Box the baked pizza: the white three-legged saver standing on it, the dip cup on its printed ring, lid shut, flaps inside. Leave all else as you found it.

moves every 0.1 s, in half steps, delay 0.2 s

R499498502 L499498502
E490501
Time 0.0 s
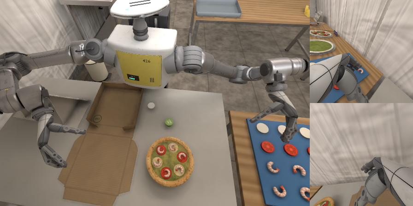C556 R426627288580555477475495403104t509490633i525612635m507613635r489613631e329615383 L607633307451563440419490557103t509510633i525388635m506387635r489387631e622664409

E464504
E431508
E401512
E389513
E396512
E425509
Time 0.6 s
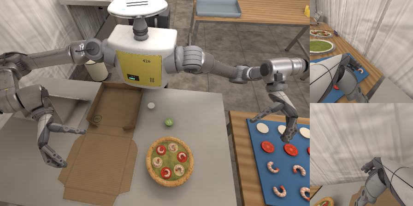C556 R426627288580556477475495403104t509490633i525612635m507613635r489613631e329615382 L607633307451563441419490557103t509510633i525388635m506387635r489387631e622664409

hold
hold
hold
hold
hold
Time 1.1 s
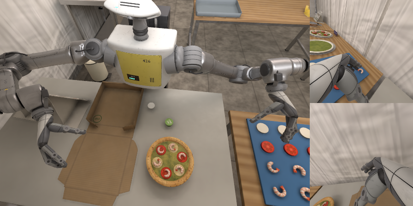C556 R426627288580556477475495403104t509490633i525612635m507613635r489613631e329615382 L607633307451563440419490557103t509510633i525388635m506387635r489387631e622664409

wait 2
R499496503 L499494503
R499486503e500488500 L499486503e500488500
R499474503e500476500 L499474503e498476501
R499462503e500462500 L499462503e498464501
R499454504e499456498 L499452504e502454499
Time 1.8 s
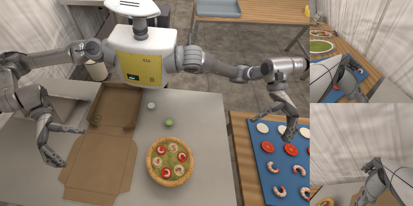C556 R425625288580556477475495403104t509490633i525612635m507613635r489613631e329615382 L607631307451563440419490557103t509510633i525388635m506387635r489387631e622663409

R499442503e501452497 L501442502e507446496
R501442502e501452497 L501444502e507446496
R501452502e501456497 L499452503e501456497
R499456503e500458500 L499454503e499456498
R499454503e500456500 L499452503e500454500
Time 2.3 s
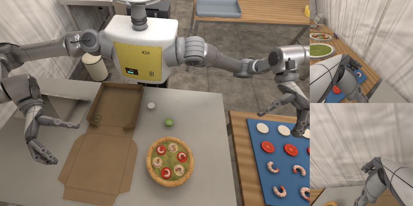C556 R426613288580556477475495403104t509490633i525612635m507613635r489613631e329603382 L607618307451564441419490557103t509510633i525388635m506387635r489387631e623651408

R499452503e500454500 L499452503e500454500
R499454504e500454500 L499454503e500456500
R499454503e500456500 L499454503e500456500
R499452503e501456497 L499452503e502454499
R501454502e501458497 L499454503e502456499
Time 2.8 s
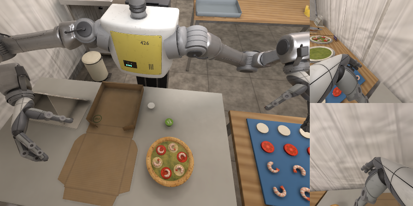C556 R425601288580556477475495403104t509490633i525612635m507613635r489613631e329591382 L607607307451563440419490557103t509510633i525388635m506387635r489387631e623640408

R499458503e499460498 L501458502e500458500
R499456503e500458500 L501456502e500458500
R499454503e500458500 L499454503e499456498
R499456504e499458498 L499456503e498458501
R499462504e500458500 L499462503e495462504
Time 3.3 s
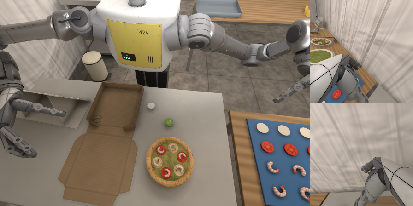C556 R425590288580556477475495403104t509490633i525612635m507613635r489613631e329580382 L607595307451563441419490557103t509510633i525388635m506387635r489387631e623628408

R499472503e500466500 L499472504e495472504
R501486502 L499484504e496486501
Le499496498
hold
R499498503
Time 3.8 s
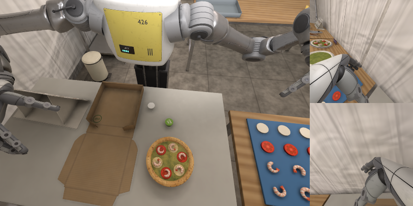C556 R426583288580556477475495403104t509490633i525612635m507613635r489613631e329571383 L607589308451563440419490557103t509510633i525388635m506387635r489387631e622620409

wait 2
Li499500500m500503500
Li497500500m499521497r499514501
Li494500500m499551481r499542493
Li493500500m500559454r500565465
Lm501541451r501552445
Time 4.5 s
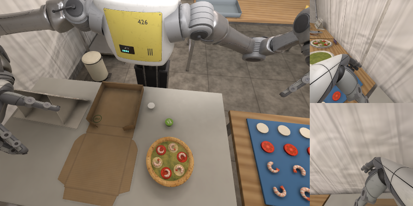C556 R426583288580556477475495403104t509490633i525612635m507613635r489613631e329571383 L607589308451563440419490557103t509510633i524387635m506393635r488389632e622620409

Li497500500m501516465r502527453
Lm501503487
Lm500501496r501501493
Rm500499500r500499500 Lt501497501i500503501r500500494
R504506501t501504501i500496501m500496500r500496500 L492506501t501494501i500507501
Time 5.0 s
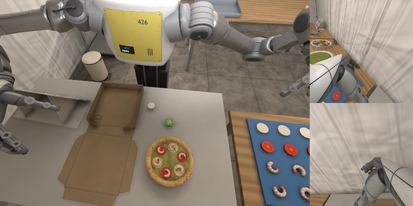C556 R426583288580556477475495403104t509490633i525612635m507613635r489613631e329571383 L607589308451563440419490557073t509510633i517388634m506453582r489457577e622620409

R515516500t501507501i500493501m500492500r500493500 L482514497t502491501i500508501
R515516500t502510500i500490500m500490500r500490500 L482514497t502490500
Rt502510500i500490500m500489500r500489500 Lt501496500i500504500
R501500502t502510500i500491499m500489500r500489500 Lt501498500i500505500
Rt502510500i500491500m500489500r500489500 L499498504t500499500i500502500
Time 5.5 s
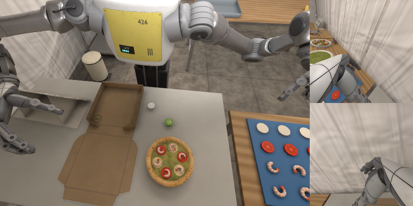C556 R428585287580555477475495403091t510497634i525604636m506605635r489606631e329573380 L604591307451564440419490557060t510501634i516396636m506453581r489457571e621621409

Rt502510500i500490500m500489500r500489500 Lt500491500i500508501m500500498r500499499
Rt502510500i500489500m500489500r500489500 Lt500500499i500501500m500500499r500499500
Rt502510500i500489500m500489500r500489500 Lt500499500i500501500
R497498503t502510500i500489500m500490500r500490500 L499496503t500503500m500500501r500500501
Rt501508500i500495500m500495500r500495500
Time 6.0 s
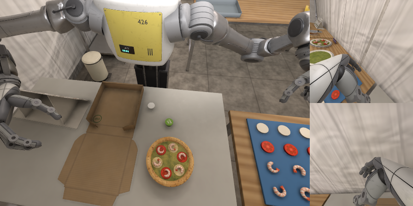C556 R428586287580556477475495403060t512513634i525589636m506588635r489588631e329573380 L604591307451563440419490557049t511494634i517404636m506453579r489456570e621622409

Rt500502500i500496500m500497500r500497500
R499498504t500502500i500498500
Ri500497500m500498500
Rt500501500i500499500m500499500
Ri500501500m500501500 L496500499499500504500
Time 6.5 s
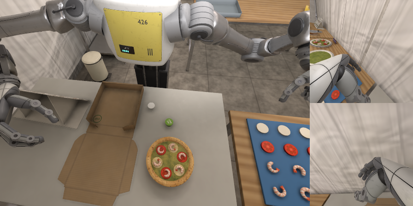C556 R428586288580556477475495403041t514522634i525578636m506579635r489579631e329573381 L604591307451563440419490557053t511497634i517402636m506453580r489456571e621621409

Rt500501500i500501500m500501500 L486506494502500514500
Rm501500500 L474514485507502527500
Rm500499500 L463522476511502541500e505504475
L452528467515502552500e505504469
L442532462520500563500e502506460
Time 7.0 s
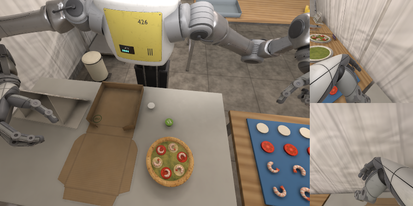C556 R428586288580556477475495403039t514523634i525578636m507579635r489579631e329573381 L601592305444560442420481557053t511497634i517402636m506453580r489456571e621622407

L432536459530498572500e501508449
L424540459540496580500e501508443
L417544457552494584500e499508437
L413548459565490586500e497506432
L411552459577488584500e496504428
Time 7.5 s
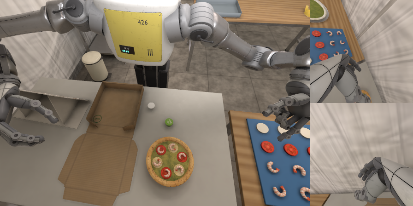C556 R428586288580556477475495403038t514524634i525578636m506578635r489579631e329573381 L584600295418531451446429546053t511497634i517402636m506453580r489456571e621624396

L411558464590486578500e495504426
L414562469603484572500e493500425
L417566476613482563500e491496425
L421568481622482551500e491494425
L427570488626484539500e489492426
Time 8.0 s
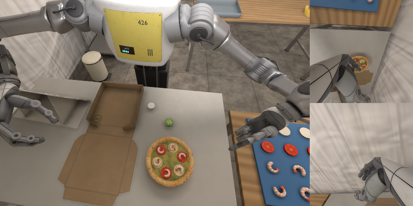C556 R428586287580556477475495403038t514524634i525578636m506578635r489579631e329573381 L562614285413503450510403476053t511497634i517402636m506453580r489456571e620626379

L437570495627484529500e488488428
L448568500628484518500e487488435
L458564505625484508500e487488439
L468558506618486502500e488484443
L477550507610488496500e488482449
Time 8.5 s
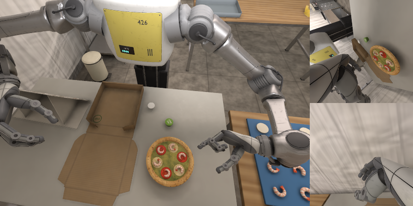C556 R428586287580556477475495403038t514524634i525578636m506578635r489579631e329573381 L544633281418532454544484411053t511497634i517402636m506453580r489456571e617624361

L485544507602488490500e489484453
L494536506592488487500e490486461
L499530504582490488500e492486467
L503524503570490488500e493486471
L504518501555492489500e495490477
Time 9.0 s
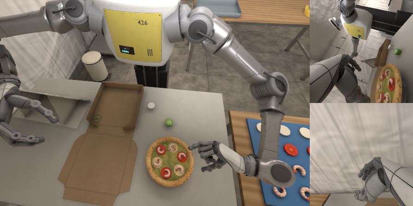C556 R428586287580556477475495403038t514524634i525578636m506578635r489579631e329573381 L539647284424564494555559441053t511497634i517402636m506453580r489456571e615620349

L504512501543494490500e494492481
L503508501530496495500e496494487
L501504502516496497500
L501500502506498498500
hold
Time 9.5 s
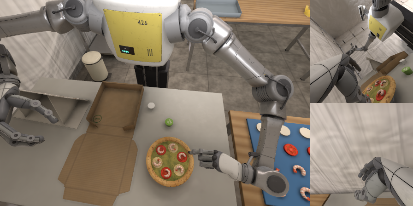C556 R428586288580556477475495403038t514524634i525578636m506578635r489579631e329573381 L541652285429567521563574478053t511497634i517402636m506453580r489456571e613617344

hold
hold
R501500502
R506508498505500496500
R516522491516498491500e508514472
R527540481527496487500e516514453
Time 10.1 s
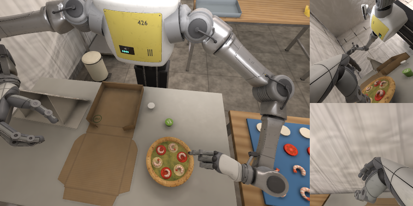C556 R428586287580556477475495403038t514524634i525578636m506578635r489579631e329573381 L541653285429567522564574480053t511497634i517402636m506453580r489456571e614616344

R544556473539494483500e525522433
R560572470549494482500e536524415
R577588473557492482500e547526403
R591596477564490484500e562524392 L501498502
R601606482570490488500e575514386
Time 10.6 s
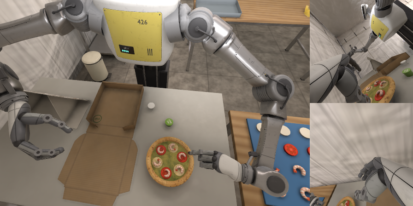C556 R437597283587549495480525405038t514524634i525578636m506578635r489579631e334577368 L541653285429567522564574480053t511497634i517402636m506453580r489456571e613616344

R606612489570490494500e589508383
R605614494568492503500e600496386
R598612498564492511500e612486391
R584606498558496517500e617478401
R568596495548500520500e621474413
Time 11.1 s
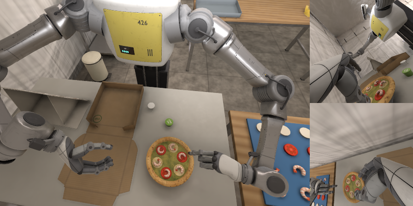C556 R463625279590534529492576436038t514524634i525578636m506578635r489579631e354581339 L541653285429567522564574480053t511497634i517402636m506453580r489456571e614616344

R553582489539502523500e620468428
R539566483529504524500e615466440
R527552479521504525500e605474454
R518536477512504524500e590478465
R512522479506504519500e572478477
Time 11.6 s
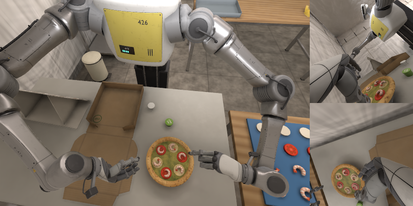C556 R480648277584532544478594473038t514524634i525578636m506578635r489579631e384574318 L541653285429567522564574480053t511497634i517402636m506453580r489456571e613616344

R507512483502504512500e553482483
R503506491500504506500
hold
hold
hold
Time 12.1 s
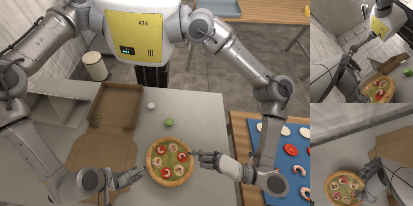C556 R483655271580540544465592480038t514524634i525578636m506578635r489579631e399569313 L541653285429567522564575480053t511497634i517402636m506453580r489456571e614616344

hold
R501518504 L496520506
R501540504 L490544509
R502556506500498500500 L487560511
R504558505 L488560508
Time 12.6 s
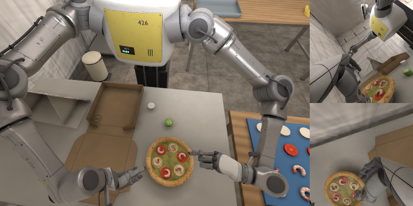C556 R483656271580541544464591480038t514524634i525578636m506578635r489579631e399570313 L541654285429567522564574480053t511497634i517402636m506453580r489456571e613617344

R504556507 L487560511499498498500
R507552508 L485556511499498498500
R512538511 L479540513
R517524513 L473520513
R521510514 L470506512
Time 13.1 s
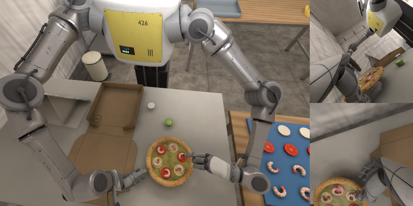C556 R485671272580540545465591480038t514524634i525578636m506578635r489579631e403582313 L538670287429567522564574481053t511497634i517402636m506453580r489456571e608625344

R524504515 L470498512
R524500517e522498495 L476488510
R523500518 L485484507
R514498512500500500500 L493486504
hold
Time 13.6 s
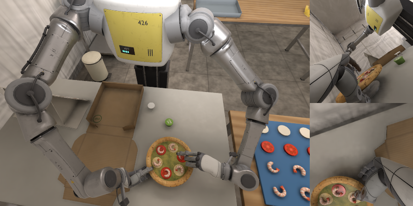C556 R490675275580541544465591480038t514524634i525578636m506578635r489579631e407584312 L531672290429567522564574481053t511497634i517402636m506453580r489456571e607627345

Lt500499500
Rt500501500i500498500m500498500r500498500 Lt500498500
Rt501504500i500494500m500495500r500495500 L499498503
Rm500495500r500495500
Rt501504500i500494500m500495500r500495500
Rt501504500i500494500m500495500r500495500 Lt501498500
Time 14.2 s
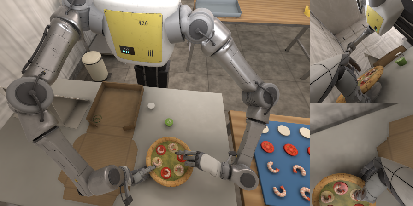C556 R492675276580541544465591480035t514525634i525576636m506576635r489577631e408584312 L530671290429567522564574481054t511498634i517402636m506453580r489456571e607627345

Ri500494500m500495500r500495500
Rt501504500i500494500m500495500r500495500
Rt501504500i500494500m500495500r500495500 Lt500498500
Ri500494500m500495500r500495500
Rt501504500i500494500m500495500r500495500
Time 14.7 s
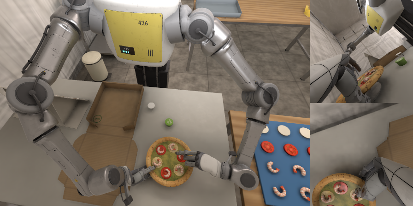C556 R493675276580541544465591480021t515530634i525567636m506568635r489569631e408584312 L530671290429567522564574481053t511497634i517402636m506453580r489456571e607627345

Rt501504501i500494500m500495500r500495500
Rt500502500i500493499m500495500r500495500
Rt500499500i500499499m500494500r500499500
Rt501506498i499496498m500499499r500499499
Rt501510498i499495499r500498499 Lt500499501
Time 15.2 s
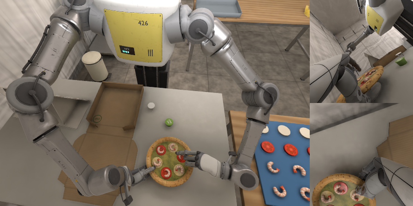C556 R492675276580541544465591480010t516534635i525560637m506561636r489562632e408584312 L530671290429567522564574481052t511496634i517402636m506453580r489456571e607627345

Ri499495499r500499499
Rt501507498m500499499
Rt501506498m500498499
Rt500506498i499494498
Rt500506499r500499500 Lt500499500
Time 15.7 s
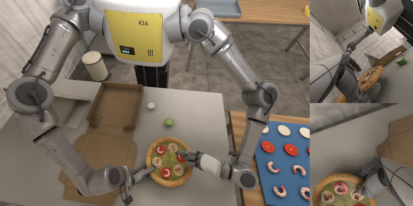C556 R492675276580541544465591480008t516536634i525559636m507561635r489562631e408584312 L531671290429567522564574481053t511497634i517402636m506453580r489456571e607627345

hold
R499492503 L499494503
R499480503e506488500 L499480503e494486496
R499464503e506472500 L499464503e494468496
R499448503e504458501 L497448503e496456495
R497444505e502456499 L497444505t500498499e499456496
R497448505t500507498i499497498r500496499e504458499 L499448503e498456494
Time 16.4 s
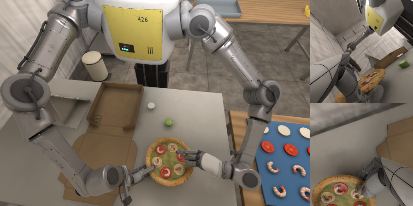C556 R493670276580541544465591480008t516535635i525558636m507561635r489563632e408580312 L531666290429567522564574481053t511497634i517402636m506453580r489456571e608623345

R499454503e506462500 L499454503e496458495
R499456503e506466500 L499456503e494460494
R498460501e506468500 L499460503e492462494
R497474503e509480501 L499474503e489472493
hold
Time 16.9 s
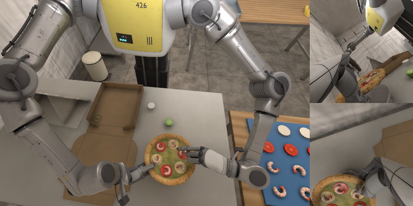C556 R493658276580541544465591480008t516536634i525558635m507561635r489563632e407568312 L531654290429567522564574481052t511496633i517402636m506453580r489456571e608612345

Lt500500501
hold
R499496503
Rt500506498i500497499r500496498
Rt500506499i500497500 B498497501
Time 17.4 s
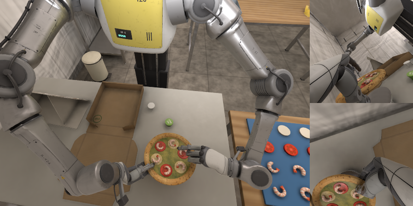C556 R492656276580541544465591480007t516536634i525558635m507561635r489563632e408565312 L531652289429567522564574481054t511498634i517402636m506453580r489456571e607608345

Rt500506499 B492490503
Rt500505498r500497499 Lt501497500 B483478506
Rt500506499i499497499 B475467508
Rt500505499 B469458511
Rt500506499 B464452512
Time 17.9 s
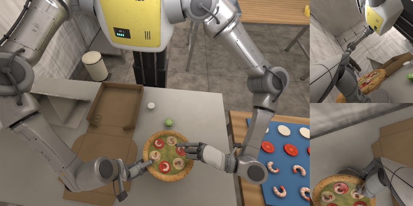C556 R490657281579541546465591480007t516536634i526558636m507560635r489563632e405564316 L528653295428566521564575482053t511498634i517402636m506453580r489456571e605608350

Rt500506498 B462449513
Rt500506498 B462450513
Rt500506498 B465454512
Rt499505499 B470460511
Rt499505499 B477469508
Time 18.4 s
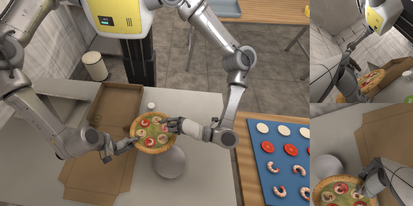C556 R474656305577541549466591478007t516536634i525558636m507560635r489563632e389564334 L511652321428567518565574484053t511497634i517402636m506453580r489456571e587608377

Rt499505499 B485480505
Rt499506498
Rt499506498
Rt499506498 L504500499
Rt499506498
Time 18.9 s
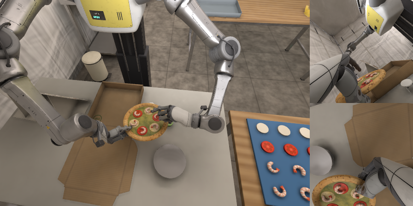C556 R466656316576540550467591477007t516536634i525558636m507560635r489563632e380565345 L503652332428567516565574485053t511497634i517402636m506453580r489456571e576608392

Rt499505499r500496498
Rt499505499
Rt499505499
Rt499506498r500497499
Rt499506498i500498499
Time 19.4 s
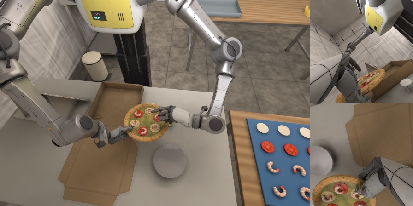C556 R467656315576541550466591477007t516536634i525557636m507560635r489562631e380564344 L504652332427567516565574485053t511497634i517402636m506453580r489456571e577608392

Rt499506498
Rt499505499 Lt500498501
R486496510500494500500t499505499 L482498519500494498500
R472496519500486500500t499505499 L461498542499484496500
R460498530500476500500t499506499 L440500566499476494500
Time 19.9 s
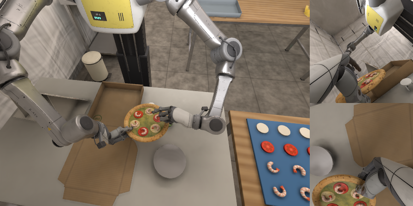C556 R467656315576541551466591477007t516536634i526557635m507560635r489563631e380565344 L504652331427567516565574486053t511497634i517402636m506453580r489456571e576608392

R451498536500470500500t499506499 L426498579499470494500t501497500
R448500539502466500500t499506499 L418500586499466496500
R446502542502466501500t499505499 L416500586500464498500t501496500
R449504543500466502500t499506498 L413502585499466496500
R451504543500466500500t499505498 L413504585499466496500
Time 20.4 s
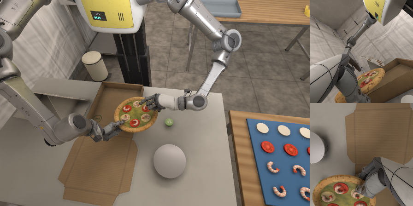C556 R456656323562540567473591470007t516536635i526558636m507560635r489563631e374564345 L487653348429571499571571502052t511496634i517402636m506453580r489456571e582610412

R453508544500466500500t499505498 L411508583499466496500t500498500
R453510546502466500500t499505499e494496501 L411510583500464498500
R452510549502466501500t499506499 L408510582499464496500t500499500
R454510550500466502500t499506499 L408510582501466496500
R460510547500468500500t499506499 L418508571501470496500
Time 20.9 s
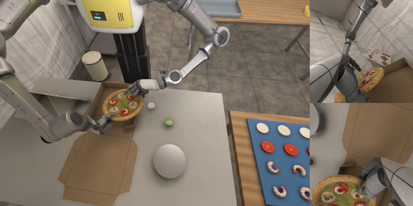C556 R442659335540540582483592464007t516536634i526557635m507560635r489563631e370563346 L465656368435573478569568524052t511496634i517402636m506453580r489456571e578618436

R468508538500474500500t498505498 L432506558501476496500
R479504526500484500500t498505498 L455504537501484498500t500499500
R491500513t498505498 L479500517
Rt498506499 Lt500499500
R500498502500500502500t498506499
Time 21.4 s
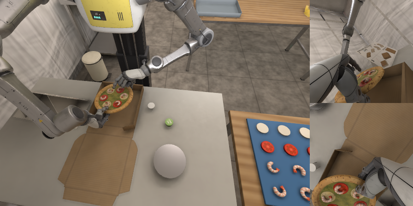C556 R434661344521541589491591460007t516536634i526557635m507560635r489563631e368561346 L449658381444575466565566539052t511496634i517402636m506453580r489456571e565628454

Rt498506499 L500500502t500499500
R500512502t498506498 L501516504501502498500
R501536504500500502500t498506498 L503540503505502495500
R503552503t498506498 L502554501506500492500
R505554503t498506499 L502556501506500490500
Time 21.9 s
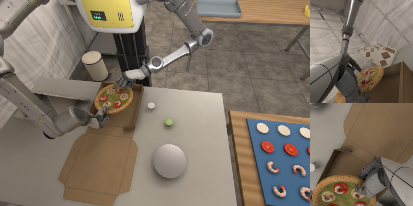C556 R434663344521541589491591460007t516536634i526557635m507560635r489563631e368562346 L449661381444576467565565539053t511497634i517402636m506453580r489456571e564628454

R502548501500500500500t498505499 L500550502504500491500
R499542504t498506499 L500544502504500491500
R499528502t498506498 L501532504504500493500
Rt498506498 L506520507
R499500502t498506498 L511508510t501498500
